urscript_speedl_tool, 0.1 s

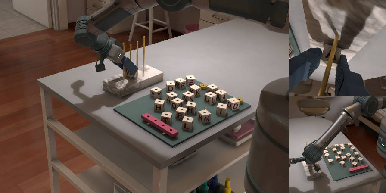R -52 608 1361, 50 72 49, -70 0 72, 30. Base. Camera 679, 1 47 88, 100 -2 0

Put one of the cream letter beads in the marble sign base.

speedl(in_tool([0.020, 0.002, 0.018, 0.00, 0.00, 0.00]), a=5)
rq_move(175)
set_base([0.000, 0.000, 0.00])
